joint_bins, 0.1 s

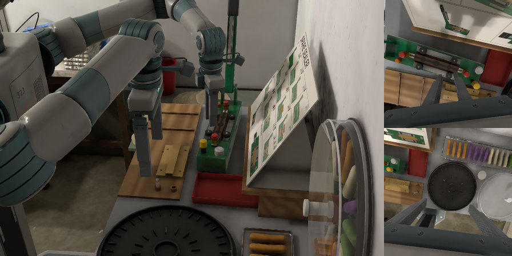R joints 118 47 -89 114 -64 101 -110, 497 -233 291, 0 0 -100, 0 -100 0, 128. L joints 104 38 -101 104 -80 86 -97, 595 193 121, -1 1 -100, 32 -95 -1, 33. Torso joints 663. Base. Camera 688 -1047 870, -10 84 -53, 99 10 -3

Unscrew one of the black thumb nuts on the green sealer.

128 128 128 128 128 128 128 255 128 128 128 128 128 128 128 66 128 128 128 128
